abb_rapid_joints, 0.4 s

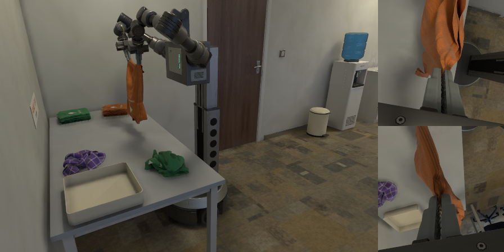R joints 128 37 -95 117 -62 42 97, 418 -119 1275, -9 41 -91, -100 -3 8, 4. L joints 122 34 -84 118 -69 38 102, 411 97 1275, -7 -41 -91, -100 1 7, 3. Torso joints 809. Base. Camera 840 1627 1454, -41 -84 -36, -89 45 -2
T_ROB_R: MoveAbsJ [128.0,36.5,-94.7,117.0,-61.8,41.6,97.2], vmax, fine, tool0;
T_ROB_R: g_MoveTo 4.1;
T_ROB_L: MoveAbsJ [121.7,33.7,-83.7,118.0,-68.8,37.7,101.7], vmax, fine, tool0;
T_ROB_L: g_MoveTo 3.1;
Set_torso [808.5];
Set_base [0.0,0.0,0.0];

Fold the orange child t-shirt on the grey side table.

T_ROB_R: MoveAbsJ [128.1,36.8,-94.3,117.1,-61.8,42.3,97.8], vmax, fine, tool0;
T_ROB_R: g_MoveTo 6.1;
T_ROB_L: MoveAbsJ [121.7,34.0,-83.2,118.2,-68.7,38.3,102.3], vmax, fine, tool0;
T_ROB_L: g_MoveTo 5.8;
Set_base [-0.1,0.0,0.0];
